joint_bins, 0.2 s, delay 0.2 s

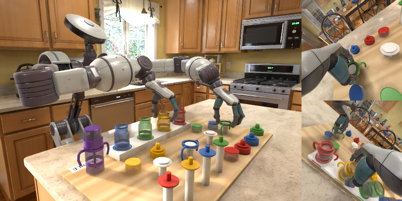R joints 118 31 -83 120 56 -89 78, 657 50 107, -1 -1 -100, 99 17 -1, 72, tips 21 11 153, 34 104 155, 9 104 154. L joints 127 51 -99 94 66 -60 51, 869 260 72, 0 0 -100, -100 2 0, 54, tips 22 -20 153, 33 -94 154, 9 -94 154. Torso joints 405. Base. Camera 1218 -667 373, -65 73 -21, 74 67 0

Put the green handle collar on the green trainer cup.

136 132 133 124 138 127 121 156 128 128 128 128 128 128 128 128 128 138 127 128 128 137 121 125 84 128 128 128 128 128 128 128 128 128 126 128 128 128
